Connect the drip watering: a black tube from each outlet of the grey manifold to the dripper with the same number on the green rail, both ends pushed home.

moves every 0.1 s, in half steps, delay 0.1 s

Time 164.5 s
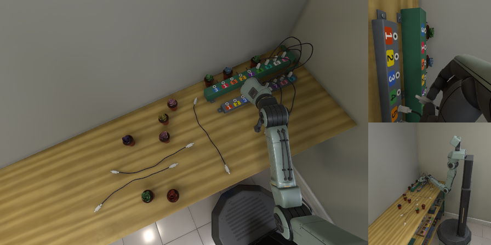C567 R564683363555563556429498571000t523541629i525566631m508554576r486552567e569672231

R496512527522504473500
R496522527520504476500t504524485
R497532521516502481500
R498540513508500488500
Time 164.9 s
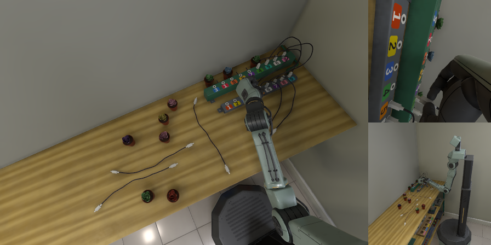C567 R564684369567540562432501573000t523542629i525566631m508554576r486552567e567672231

R500540504504500495500
R500532500t503521488i504481487m500501499r500500499
R500522500t502517491i503485490m500501498r500501498
Rt501512494i502488493m500501497
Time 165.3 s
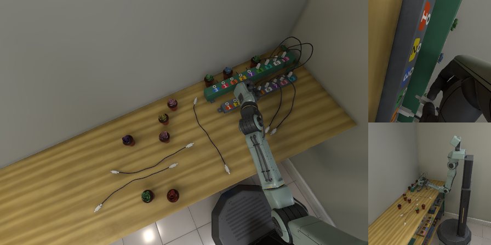C567 R564692371570534563432502574000t523542629i525566631m508554576r486552567e567672230

Rt501511494i502489493m500500499
Rm500500501r500500501
hold
hold
R500500500501500498500
